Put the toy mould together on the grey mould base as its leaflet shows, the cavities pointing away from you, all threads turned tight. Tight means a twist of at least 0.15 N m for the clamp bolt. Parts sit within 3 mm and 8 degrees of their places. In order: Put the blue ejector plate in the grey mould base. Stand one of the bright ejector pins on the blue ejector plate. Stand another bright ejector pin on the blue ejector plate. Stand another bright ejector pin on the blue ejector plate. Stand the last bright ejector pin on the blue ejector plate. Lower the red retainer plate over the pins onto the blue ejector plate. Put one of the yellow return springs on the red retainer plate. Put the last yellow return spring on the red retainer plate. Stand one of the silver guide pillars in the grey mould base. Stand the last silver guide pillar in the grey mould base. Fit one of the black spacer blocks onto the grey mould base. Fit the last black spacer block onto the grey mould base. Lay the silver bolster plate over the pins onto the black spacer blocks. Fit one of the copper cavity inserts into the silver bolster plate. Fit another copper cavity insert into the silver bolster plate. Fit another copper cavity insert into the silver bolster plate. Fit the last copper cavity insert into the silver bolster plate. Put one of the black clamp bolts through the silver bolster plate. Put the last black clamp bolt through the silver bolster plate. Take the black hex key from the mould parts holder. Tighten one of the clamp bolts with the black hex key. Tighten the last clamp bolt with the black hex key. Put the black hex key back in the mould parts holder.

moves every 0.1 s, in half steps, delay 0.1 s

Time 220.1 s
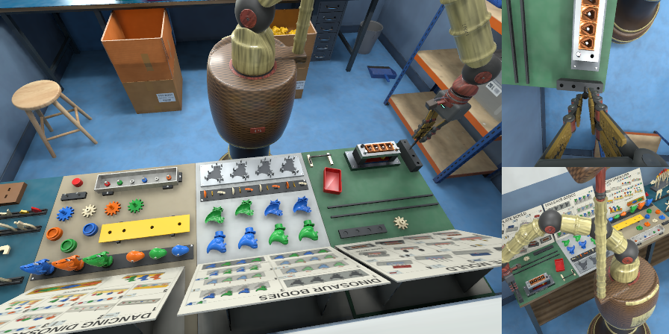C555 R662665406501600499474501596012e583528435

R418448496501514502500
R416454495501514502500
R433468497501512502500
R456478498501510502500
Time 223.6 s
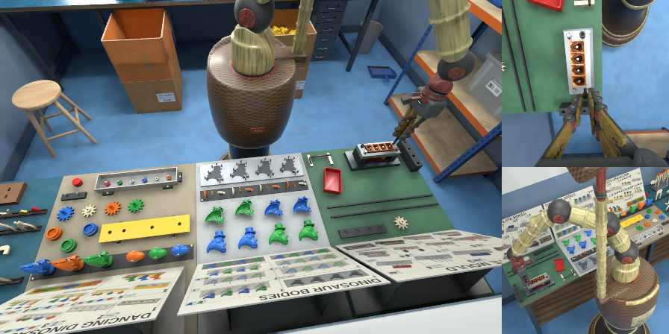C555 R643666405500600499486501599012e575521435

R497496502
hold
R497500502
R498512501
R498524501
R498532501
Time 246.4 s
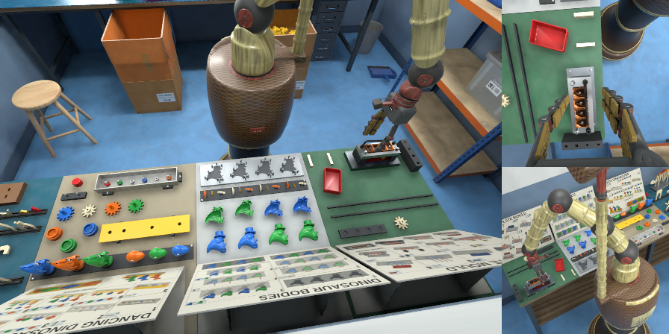C555 R617669401493600499488500599064e571512429

R497496502498500501460
R497496502500500500460
R498496501500500500460
R498496501500500500462
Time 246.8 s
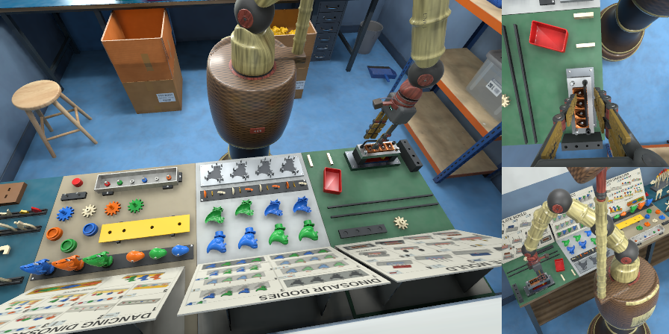C555 R617669401493600498488501599029e571512429

hold
hold
hold
hold
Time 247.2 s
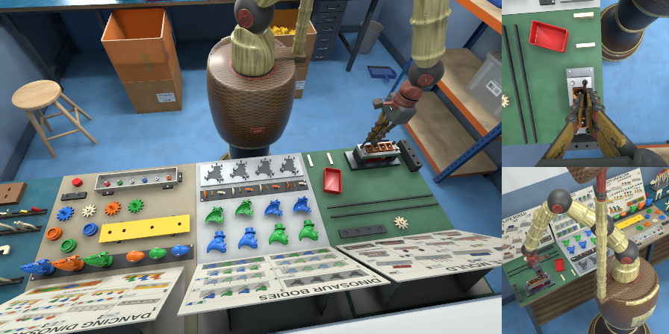C555 R617669401493600498488501599005e571512429

hold
hold
hold
hold
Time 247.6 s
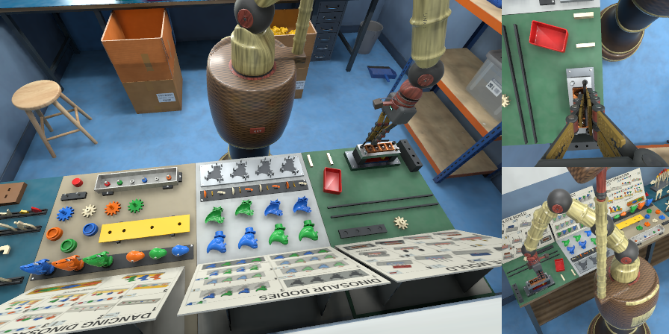C555 R617669401493600498488501599004e571512429

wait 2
R498484501
R501472502500502497500
R517458502501512494500
R537460503502526489500
R568474501500544480500
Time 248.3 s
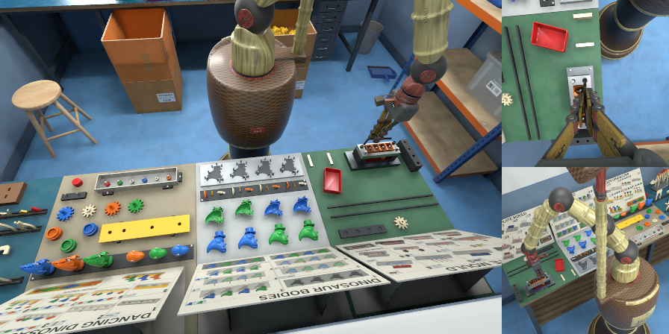C555 R620663401496600499493501600004e569508431

R591490502498556474500
R597498503494560472500
R587498503493556473500
R565496504493544478500
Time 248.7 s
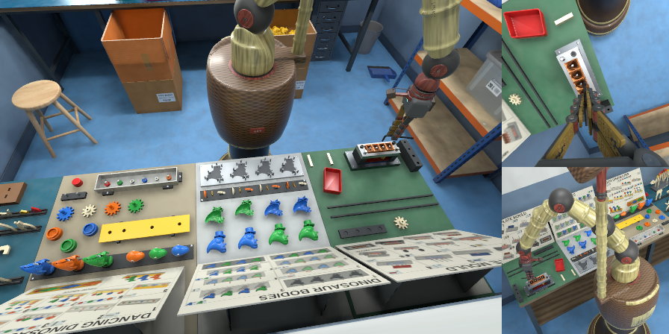C555 R638662401512599495531501595004e572510433

R544496502495530484500
R521496502496516491500
hold
R498496501
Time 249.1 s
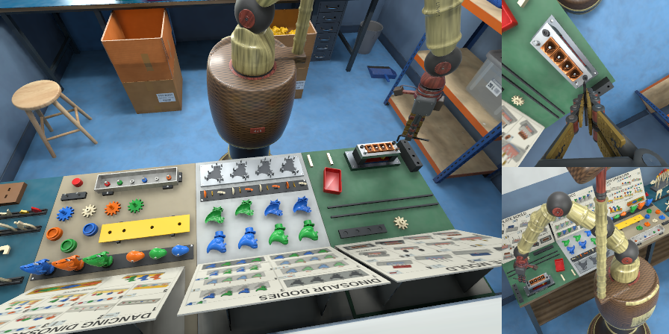C555 R646662401519598489549500587004e573511435

R498496501
hold
hold
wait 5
R492502503500508500500
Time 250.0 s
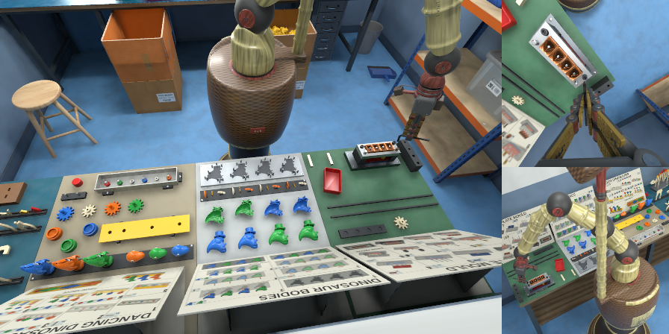C555 R646662401519598489549500587004e573511435

R488508504500514500500
R489510506498512501500
R494506505
R495504504501500504500
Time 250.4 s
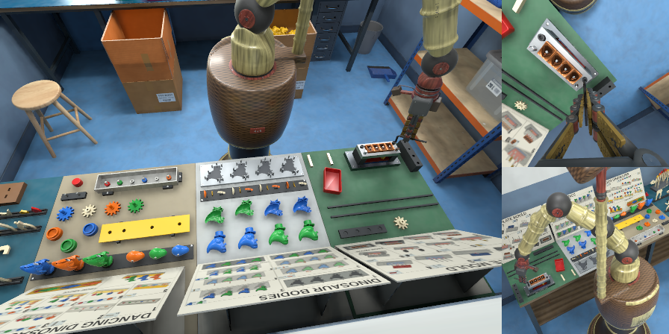C555 R645664402518598488555500584004e575512435

R496502501506500508500
R502504496512500516500
R505506496515500524500
R505506496513500520500
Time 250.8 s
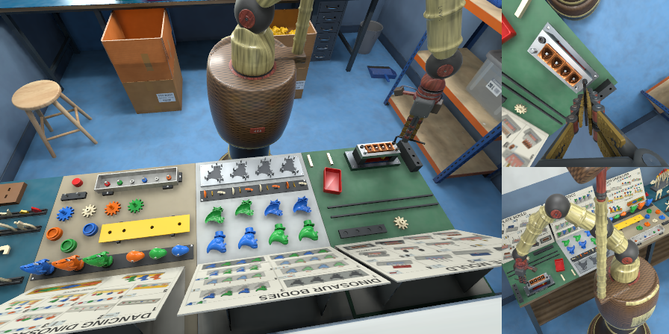C555 R646665401510599493555500584004e578516432

R503504498510500513500
R500498500504500505500
hold
hold
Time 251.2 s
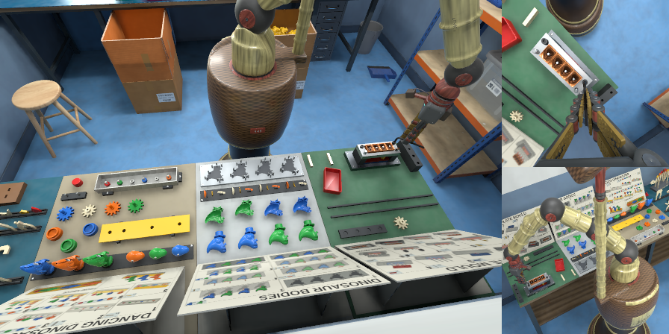C555 R647666401500600499555500584004e581519431

hold
R498498501
R498500501501500502540
R498498501500500500540
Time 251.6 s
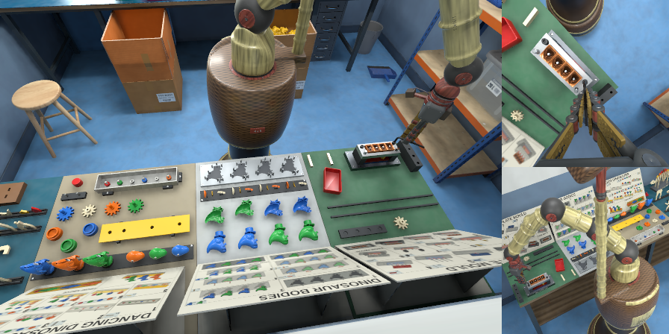C555 R647666401501600499555501584004e581520430

R498498501500500500540
R498496501499500498540
R498496501500500500540
R497496502500500500540
